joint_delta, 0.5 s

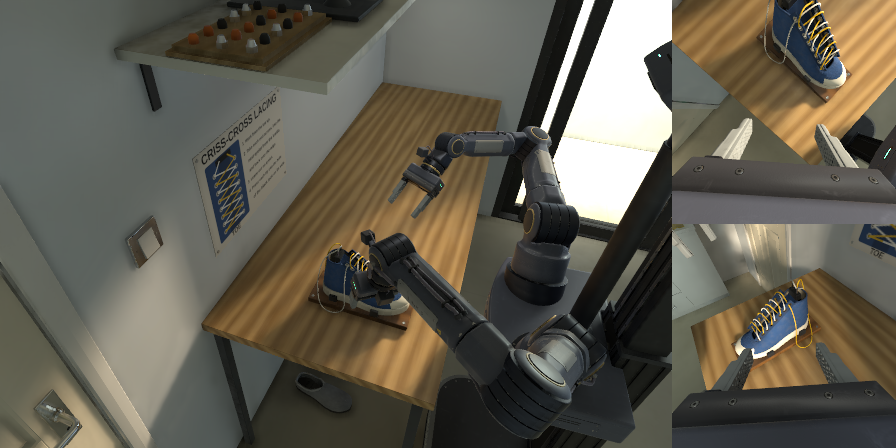R joints 80 62 103 115 -55 52 -26, 455 -204 255, 43 66 -61, 84 -55 0, 80. L joints 50 39 83 102 -50 70 -14, 465 165 264, 18 -29 -94, -84 -54 0, 80. Torso joints 535. Base. Camera 363 818 1047, 21 -73 -65, -96 -28 0

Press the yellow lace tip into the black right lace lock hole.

R513457536486529581510500 L499500499499500501500500 B500500500
